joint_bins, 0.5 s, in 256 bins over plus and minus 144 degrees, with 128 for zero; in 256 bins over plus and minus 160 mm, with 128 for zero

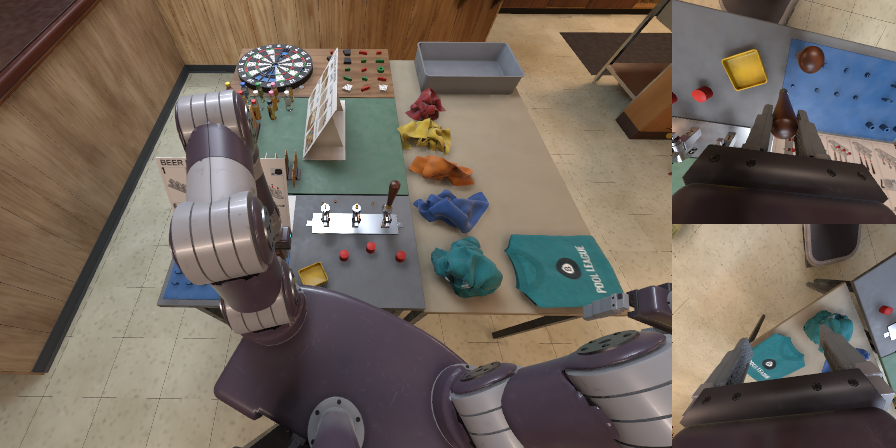R joints 43 25 -6 119 0 41 -43, 322 -432 360, 0 0 -100, 0 100 0, 94. L joints 38 8 63 109 22 -1 -35, 234 325 166, 1 2 -100, -41 91 1, 33. Torso joints 918. Base. Head 25 60. Camera 1 28 921, 45 21 -87, 42 -91 0

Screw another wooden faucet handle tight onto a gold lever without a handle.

128 128 128 128 128 128 128 255 115 147 87 150 134 128 135 75 128 128 128 128 128 128
